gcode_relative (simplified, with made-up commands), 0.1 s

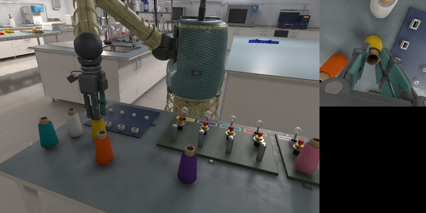R 763 -372 123, 0 0 -100, -98 21 0, 24. Camera 1363 -63 455, -90 -12 -43, -14 99 3

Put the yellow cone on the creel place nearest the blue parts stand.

G91 G1 X-0.8 Y2.1 Z5.2 A0.0 B0.0 C0.0 S15.8
